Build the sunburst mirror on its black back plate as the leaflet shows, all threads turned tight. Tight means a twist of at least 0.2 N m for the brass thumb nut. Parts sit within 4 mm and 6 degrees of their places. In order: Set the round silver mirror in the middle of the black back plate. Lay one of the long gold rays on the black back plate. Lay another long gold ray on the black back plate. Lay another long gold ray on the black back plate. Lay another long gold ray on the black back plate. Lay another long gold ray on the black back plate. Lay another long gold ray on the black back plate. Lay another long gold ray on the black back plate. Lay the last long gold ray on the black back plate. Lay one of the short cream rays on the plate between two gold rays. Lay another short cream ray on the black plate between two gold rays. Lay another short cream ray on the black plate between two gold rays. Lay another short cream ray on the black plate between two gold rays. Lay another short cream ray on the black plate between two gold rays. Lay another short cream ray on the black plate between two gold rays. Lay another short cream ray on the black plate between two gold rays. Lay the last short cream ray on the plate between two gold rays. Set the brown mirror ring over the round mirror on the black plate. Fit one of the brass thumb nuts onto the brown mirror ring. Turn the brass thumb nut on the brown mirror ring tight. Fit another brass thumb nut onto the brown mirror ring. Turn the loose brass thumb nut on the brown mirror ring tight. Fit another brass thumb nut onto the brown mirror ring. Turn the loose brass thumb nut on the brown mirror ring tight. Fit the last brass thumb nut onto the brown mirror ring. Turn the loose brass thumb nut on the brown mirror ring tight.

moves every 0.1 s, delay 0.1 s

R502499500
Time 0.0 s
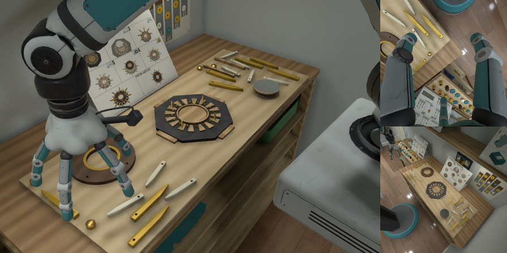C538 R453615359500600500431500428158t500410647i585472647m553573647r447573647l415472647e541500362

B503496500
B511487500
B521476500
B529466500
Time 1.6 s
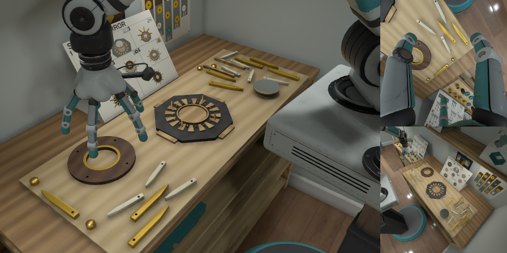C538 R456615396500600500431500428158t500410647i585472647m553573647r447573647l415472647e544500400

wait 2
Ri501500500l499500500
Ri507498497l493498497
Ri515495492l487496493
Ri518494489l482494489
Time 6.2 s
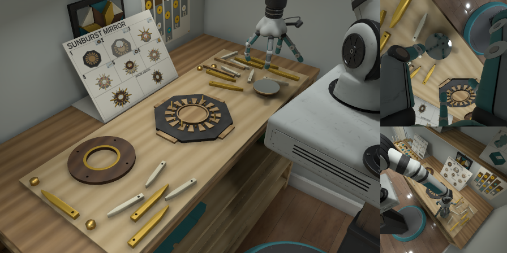C538 R573643531500600499429500430122t500431646i613463628m540556647r459556647l389464631e585507461

R509545510l496499496
R504539505i501500499
R502529501l497499497
R501514499l498499498
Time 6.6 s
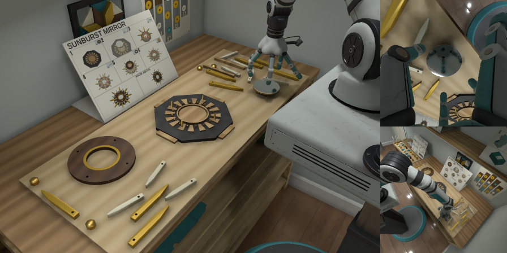C538 R577662537500600499428500431122t500431646i611464631m540556647r459556647l389464631e586520473

R500503499
Rl498499497
hold
hold
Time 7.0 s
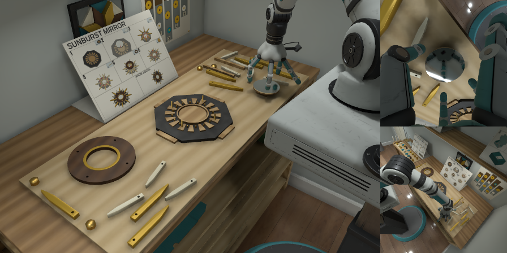C538 R577666537500600500428500431122t500431646i611464631m540556647r459556647l389464631e585522475

Rl498499498
Rl498499498
R500498498
Rl496499496
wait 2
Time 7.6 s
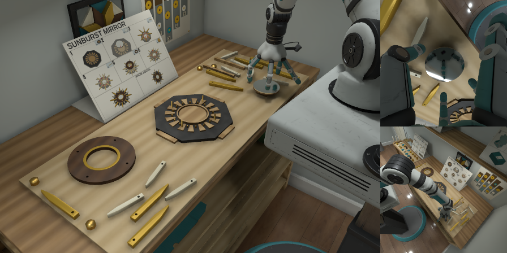C538 R577666537500600500428500431122t500431646i611464631m540556647r459556647l390464632e585522475

R501505498l497499497
R501512497
R500515498
R500514499
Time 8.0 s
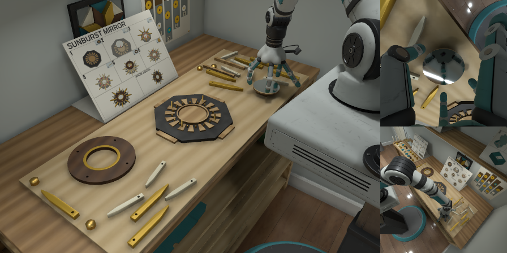C538 R578669536500600500428500431122t500431646i611464631m540556647r459556647l390464632e585524476

R500512499
R501508499
hold
R500500499
